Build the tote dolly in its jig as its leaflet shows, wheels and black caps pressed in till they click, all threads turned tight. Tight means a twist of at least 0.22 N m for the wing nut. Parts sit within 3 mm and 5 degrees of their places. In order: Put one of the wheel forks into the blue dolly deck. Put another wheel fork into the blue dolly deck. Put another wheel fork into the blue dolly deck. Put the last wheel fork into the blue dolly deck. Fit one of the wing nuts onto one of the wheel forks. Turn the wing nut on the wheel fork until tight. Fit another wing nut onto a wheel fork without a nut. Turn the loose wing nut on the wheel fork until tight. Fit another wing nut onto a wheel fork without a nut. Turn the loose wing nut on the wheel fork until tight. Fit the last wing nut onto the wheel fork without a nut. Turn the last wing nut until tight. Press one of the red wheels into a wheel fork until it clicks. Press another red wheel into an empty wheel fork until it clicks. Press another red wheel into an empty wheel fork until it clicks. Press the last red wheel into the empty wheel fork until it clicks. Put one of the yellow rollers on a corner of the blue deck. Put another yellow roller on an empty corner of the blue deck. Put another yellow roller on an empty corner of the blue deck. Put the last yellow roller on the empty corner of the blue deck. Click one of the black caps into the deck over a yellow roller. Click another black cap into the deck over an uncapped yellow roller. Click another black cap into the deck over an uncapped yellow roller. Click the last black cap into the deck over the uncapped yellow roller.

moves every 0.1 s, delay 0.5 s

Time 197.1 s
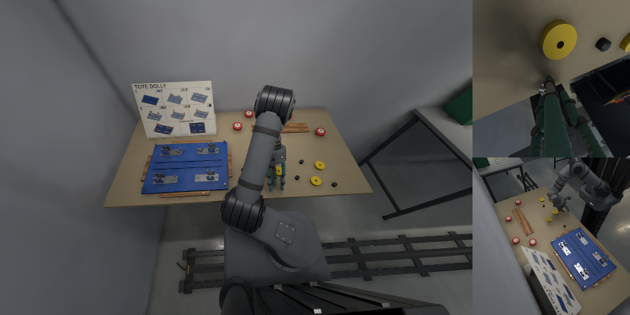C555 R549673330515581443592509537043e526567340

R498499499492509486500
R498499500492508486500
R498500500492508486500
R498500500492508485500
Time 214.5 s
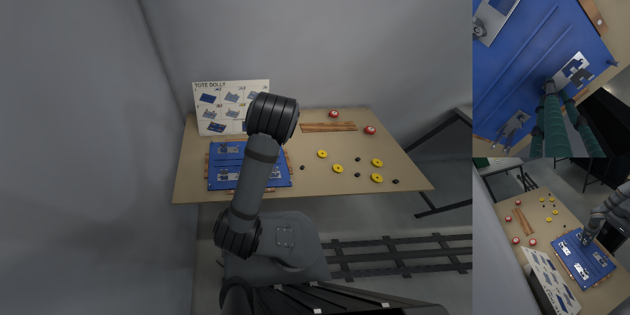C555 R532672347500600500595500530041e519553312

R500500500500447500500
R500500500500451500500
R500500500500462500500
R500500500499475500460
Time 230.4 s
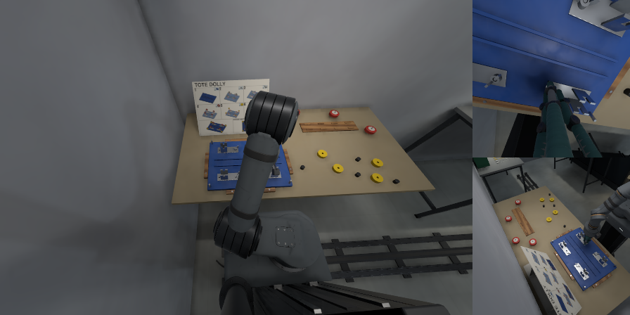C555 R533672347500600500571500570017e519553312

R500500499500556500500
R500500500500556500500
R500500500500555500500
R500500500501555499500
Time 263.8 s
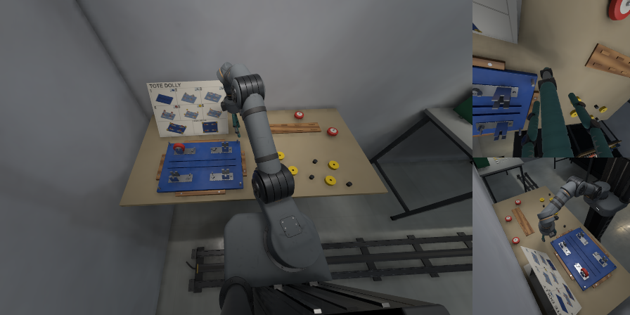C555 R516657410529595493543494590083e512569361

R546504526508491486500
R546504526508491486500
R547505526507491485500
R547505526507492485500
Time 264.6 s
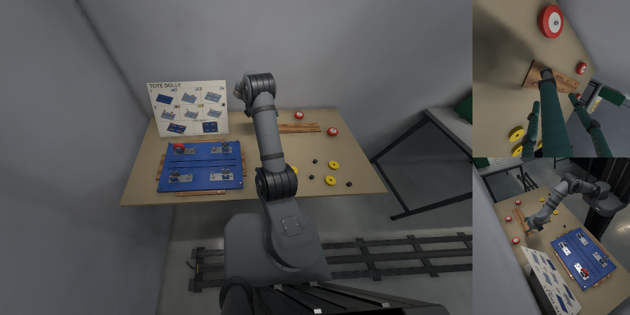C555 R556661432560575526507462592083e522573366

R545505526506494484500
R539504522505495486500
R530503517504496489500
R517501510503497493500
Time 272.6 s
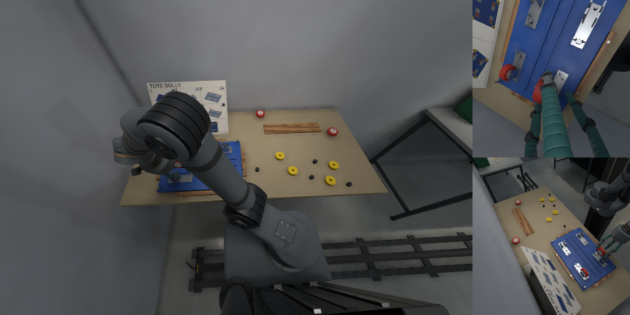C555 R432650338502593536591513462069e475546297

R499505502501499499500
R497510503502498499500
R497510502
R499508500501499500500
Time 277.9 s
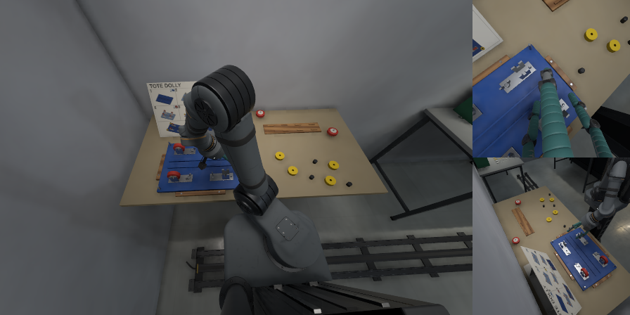C555 R500654364536586535590458510081e498542314

R549504519495492487500
R549504520495492488500
R548503520494492488500
R549503519494492488500
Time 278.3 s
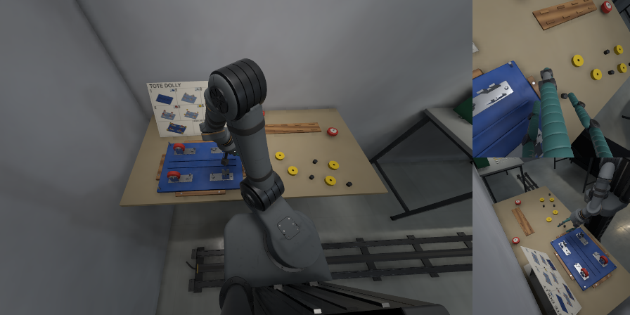C555 R519655372546582535581445522081e504544324

R548503519494493488500
R548503520494493488500
R548503520494493488500
R549503520494493488500
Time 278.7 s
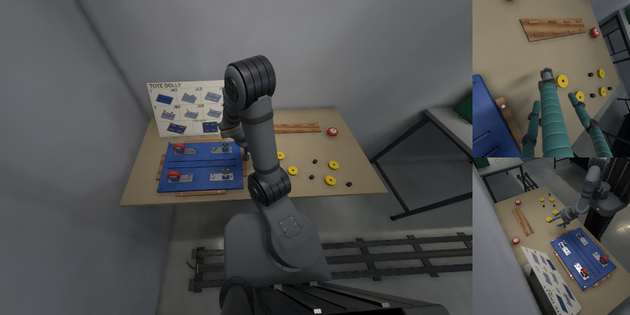C555 R541657380556576534566435537081e511547335

R549503520494493488500
R549503520493493488500
R548503520493494489500
R548503520493494489500
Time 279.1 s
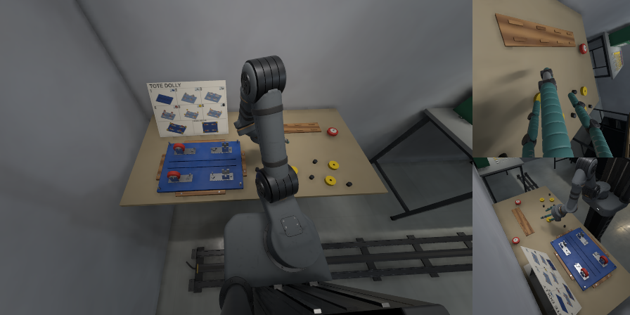C555 R562659389565569533549429551081e520552347

R549503521493494488500
R549504521492494488500
R549504520492495488500
R549503520492495488500
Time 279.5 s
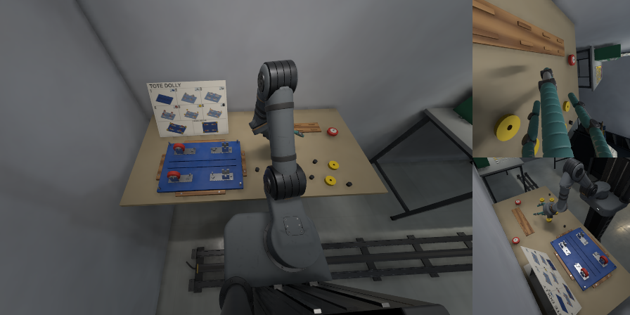C555 R584660397573560532531429563081e533559357

R548503521492495488500
R548503520492495489500
R548503520492496489500
R547503519492496489500
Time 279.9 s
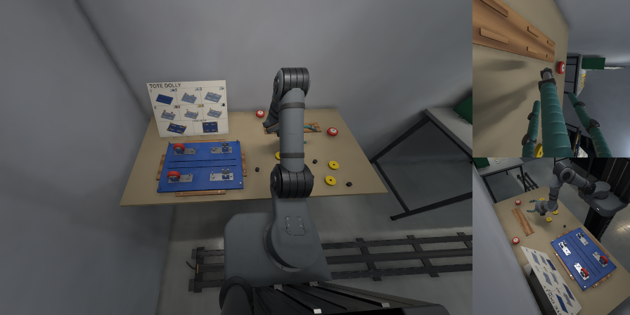C555 R606662405580551530514434574081e546568365

R540502517493496490500
R530502513494497493500
R516501508497498496500
hold
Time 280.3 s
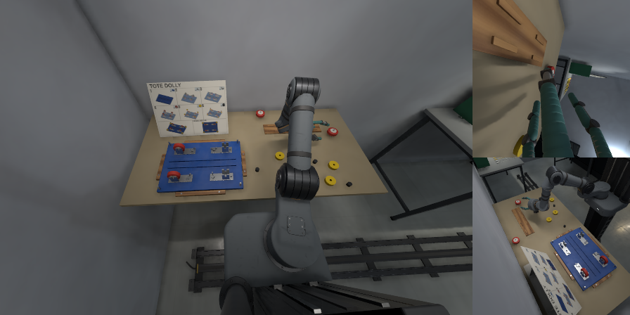C555 R627664414586541529499444583081e560579370

hold
hold
hold
hold
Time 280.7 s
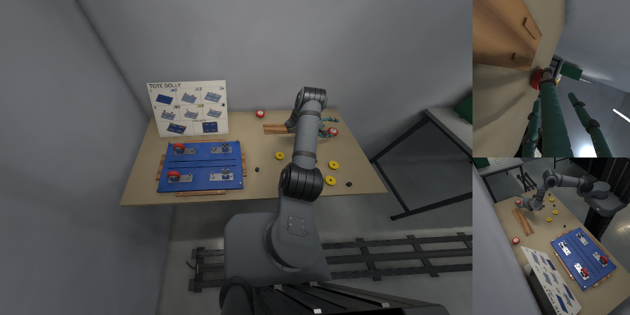C555 R641665419589535529490453588081e568587371

R512507503500501500500
R523514505
R523515504
R514510504
R508506503
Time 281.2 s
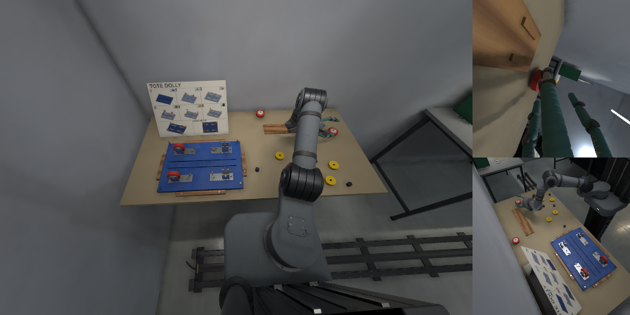C555 R640665419589534529489453587081e568587371

R506505502
R505504501
R503502501
hold
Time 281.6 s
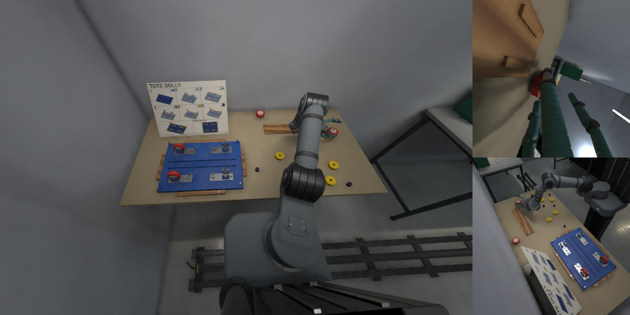C555 R648670421590534528490453588081e573594371

hold
R500500500500500500460
R500500500500500499460
R500500500500500499460
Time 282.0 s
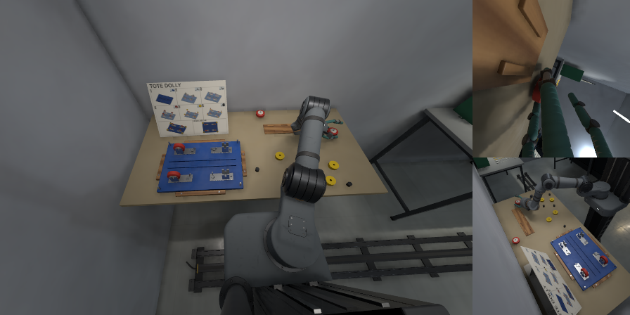C555 R651672422590534528490453588081e575596371

R499500501500500500460
R499500501500500500460
R500500500500500500490
R500500500500500500490
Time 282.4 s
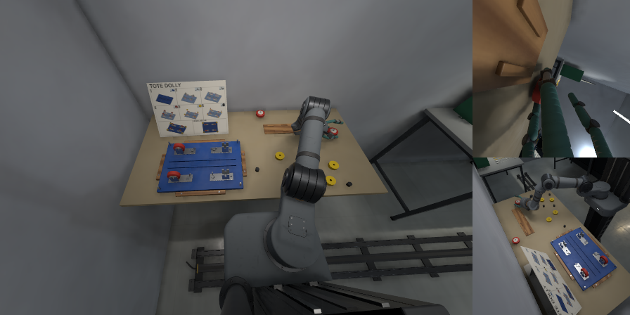C555 R651672422590534528490453588078e576596372

R500500500500500500490
hold
hold
hold
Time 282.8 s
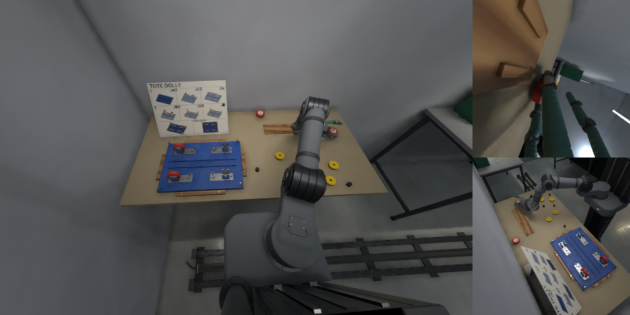C555 R651672422590534528490453588069e575597372

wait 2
R500486499
R497471498501500501500
R486463493504501505500
R474464486507503508500
R463473481509504510500
R457485478511505513500e471461484
R455493476511506514500e471468485
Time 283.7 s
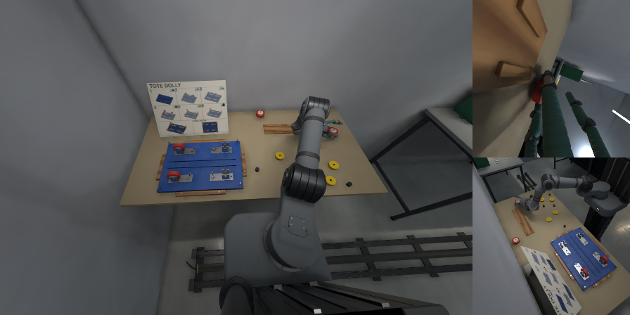C555 R650666422589534529490452587069e575591370

R453497476511507514500
R454500476511508514500
R455501476511508514500
R454500476510507514500
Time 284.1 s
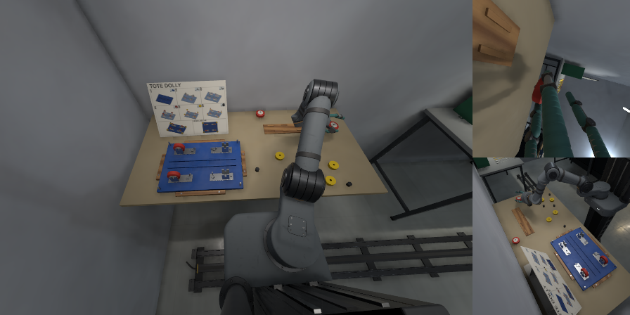C555 R636654414584544531501440580069e565571364

R454500476510508515500
R455500476509508515500
R455501476509508515500
R454501476509509515500
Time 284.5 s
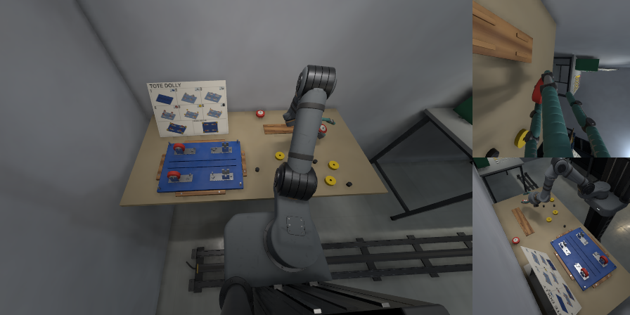C555 R618653405578554532520431569069e554559356

R455501477508509514500
R466501482505507511500
R477501488504505508500
R483501492503505506500
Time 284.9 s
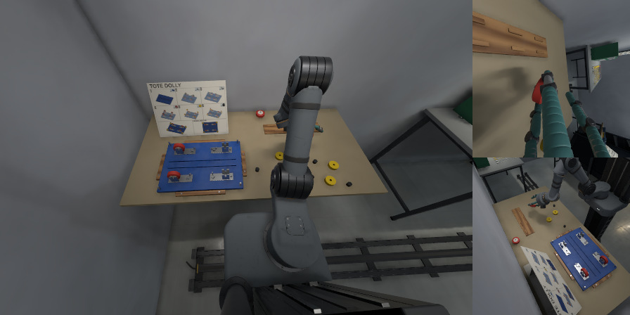C555 R596653394568566533544428553069e545550346

R483501492503504506500e483496489
R482500491503504506500e478497486
R472499485504506508500e473496477
R462499480506508511500e469495469
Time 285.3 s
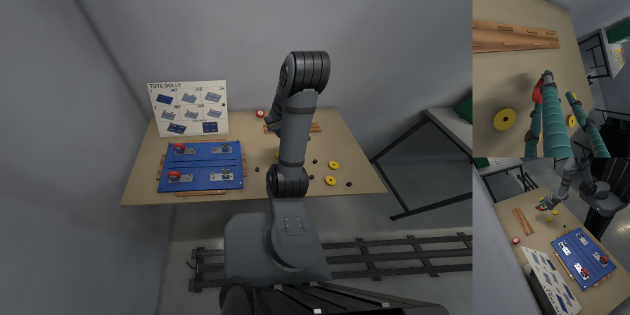C555 R582653386560572533559431542069e538545338

R457499476507510513500e468494465
R455500475506511514500e471495465
R455501476505511514500e474496466
R456501477505511514500e477496467
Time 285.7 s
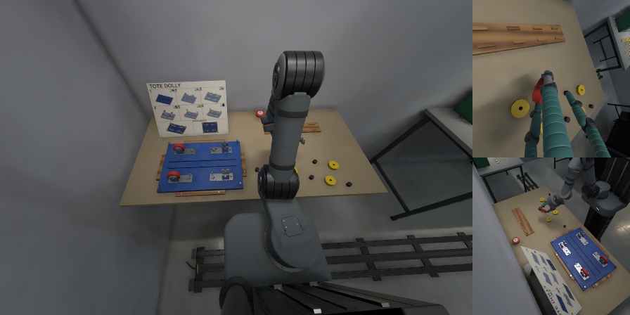C555 R574653382555576533568435534069e530543331

R456500476505511515500e481496467
R456501476504512515500e482497468
R455501476503512515500e483498470
R455501477503511514500e485498471
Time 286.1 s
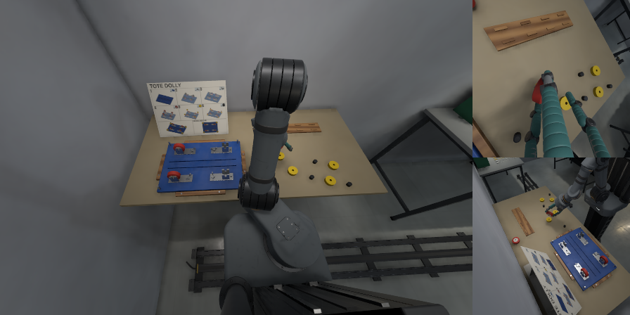C555 R555653373544583535584448517069e517541315

R455501477503511514500e487498472
R455502476502512515500e489499473
R455502476502512515500e490499474
R455502477502512515500e491500475
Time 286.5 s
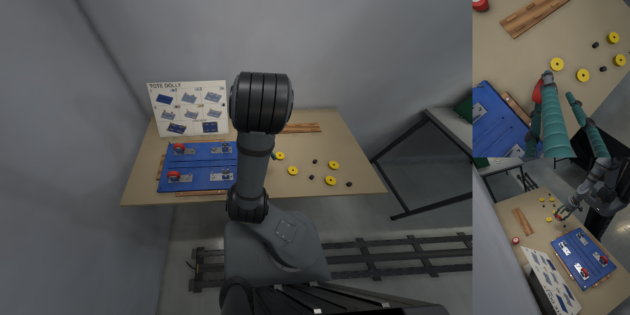C555 R535653362531588535594467498069e508539301

R455501477501512515500e493500477
R456501477500511514500e494501478
R461501480500510513500e495502481
R468501483500509511500e496503485
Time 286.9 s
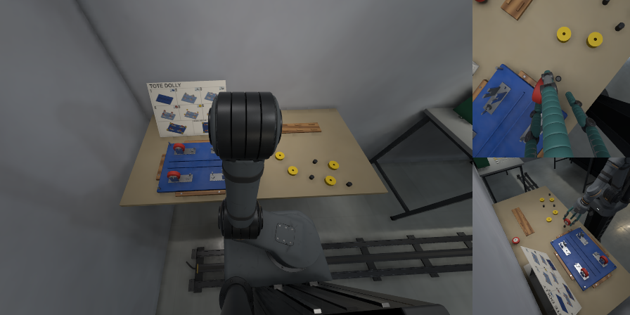C555 R515653352518592535597489480069e503539288

R479501489500505507500
hold
hold
R500500500
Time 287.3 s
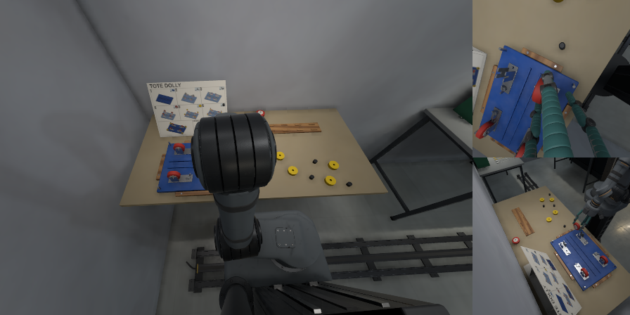C555 R494653341503594535591512461069e500539278

hold
R500503500500499500500
R499509502501498500500
R499511502501498500500
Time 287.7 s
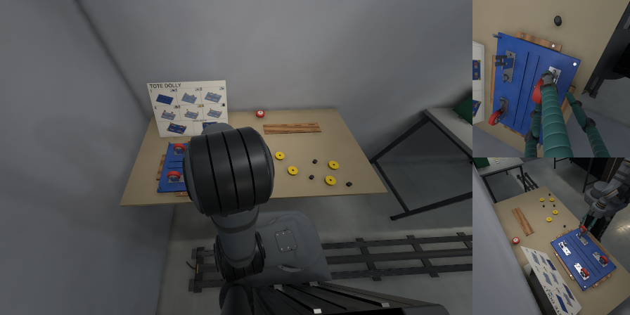C555 R489653338499594535589517457069e499540275

R499509500
R499507499
R500507499
R500507500
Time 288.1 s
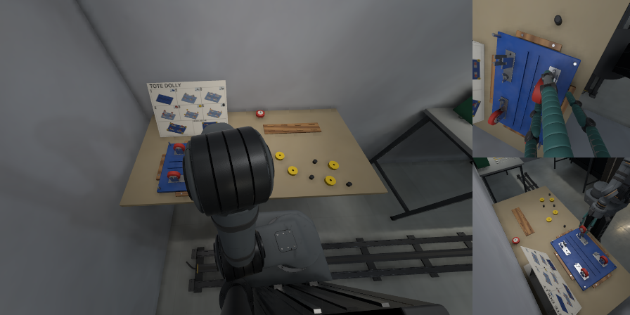C555 R489655339498594535589517458069e499540277

R500506500
R500504500
hold
hold
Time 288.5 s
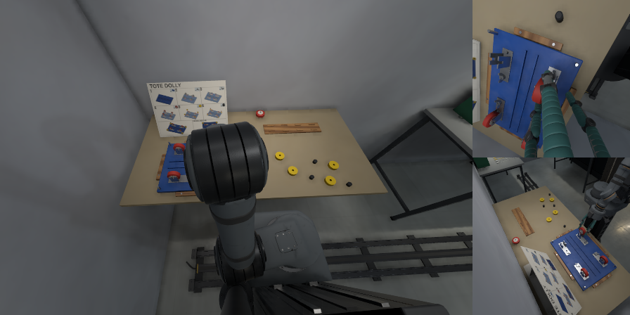C555 R488658339498594535590517459069e498542280

R500492500
R501484500
R501482500
R500485500
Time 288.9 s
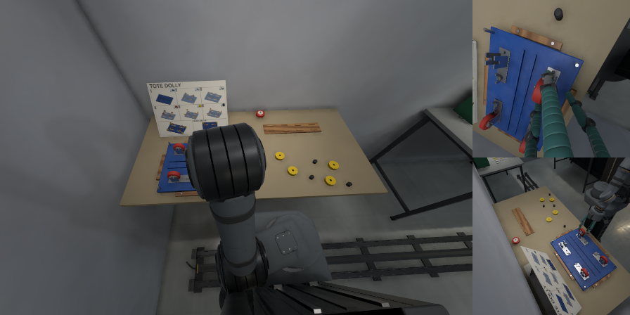C555 R488661339498594535590517459069e498543281

R499491500
hold
hold
hold
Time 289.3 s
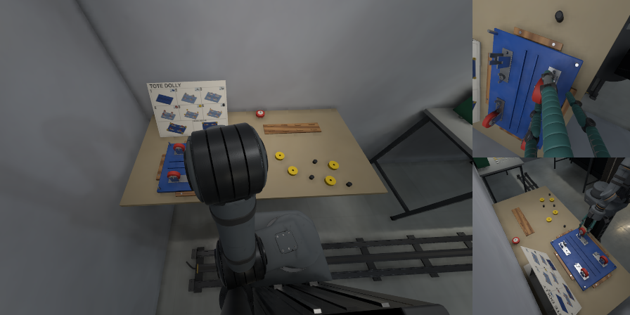C555 R489655339498593536590517459069e499540277

R500493500
R500488500
R500491500
hold
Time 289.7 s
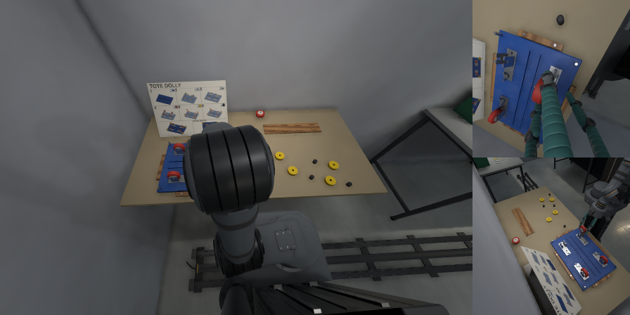C555 R488653339498594535590517459069e499539276

R500500500
hold
B500501500
B501508500
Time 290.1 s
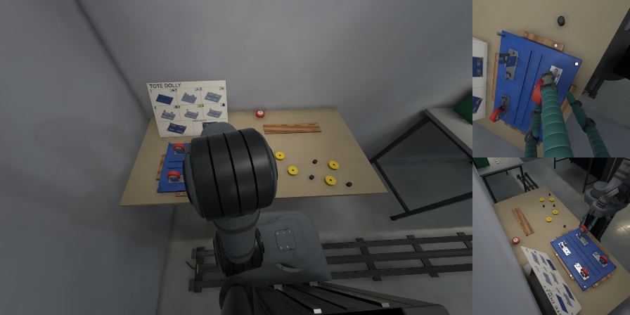C555 R488650339498593535590518459069e500539273

B501521500
B500535500
B500547500
B501555499
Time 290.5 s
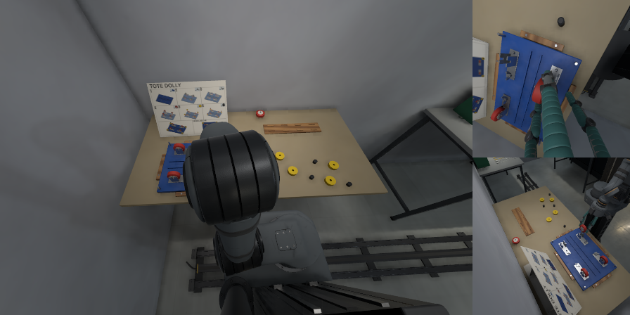C555 R488650339498594535590518459069e500539273

B501559499
B501560500
B501556500
B500548500
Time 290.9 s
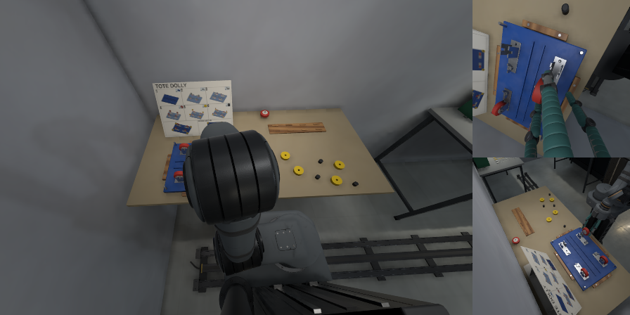C555 R488650339498594535590518459069e500539273

B500536500
B501523500
B501509500
hold
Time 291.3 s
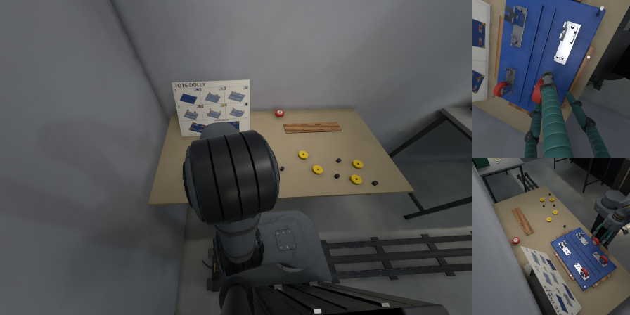C555 R489650339498594535590517459069e501538273

hold
hold
hold
hold
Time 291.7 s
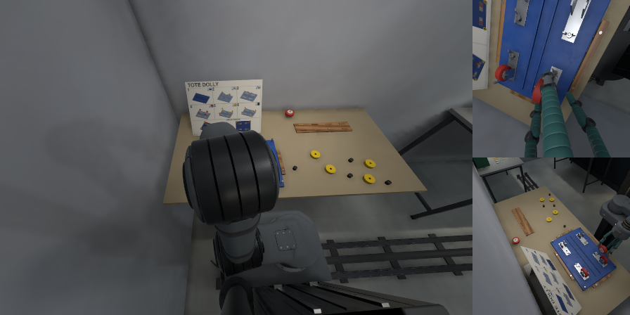C555 R489650339498594535590517459069e501538273

hold
R515501500
R530502500
R544502502e510502499
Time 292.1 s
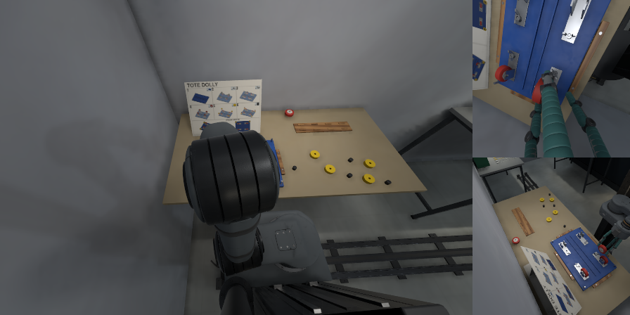C555 R489650339498594535590517459069e500539273

R552503503e514504502
R558504501e518505506
R559504501e518504509
R556505503e517503514
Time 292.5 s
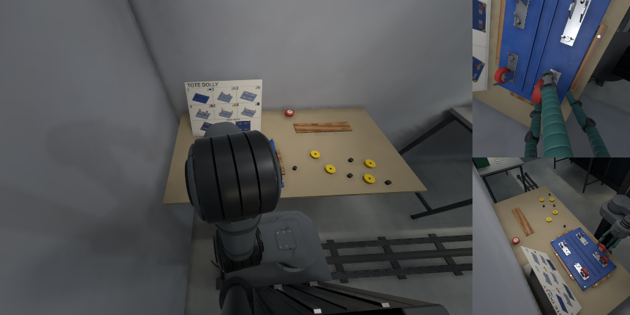C555 R495650339497593536590518460069e502538273

R553505503e517503519
R546504501500500499500e515502520
R536503501e512502517
R519501501
